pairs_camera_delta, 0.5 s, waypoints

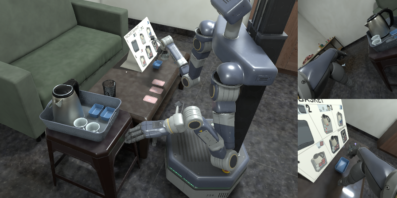R 69 -326 1866, -33 63 70, 28 -64 71, 88, tips 15 -5 124, 24 98 126, 6 98 125, -10 40 66, -22 40 59. L -31 167 1010, -43 69 57, 90 32 29, 96, tips 15 12 123, 21 -106 124, 4 -106 125, -13 -107 122, -28 -104 102. Base. Camera 1477, 3 -77 -64

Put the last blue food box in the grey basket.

R: position x=+21 y=+8 z=+68 rotation rx=-2.1 ry=+3.8 rz=+6.8 grip=+1 thumb thumb_x=+0 thumb_y=-1 thumb_z=+0 index index_x=+0 index_y=+0 index_z=+0 middle middle_x=+0 middle_y=+0 middle_z=+0 ring ring_x=+0 ring_y=+0 ring_z=+0 little little_x=+0 little_y=+0 little_z=+0 | base forward=+0 left=+0 turn_left=+0.0
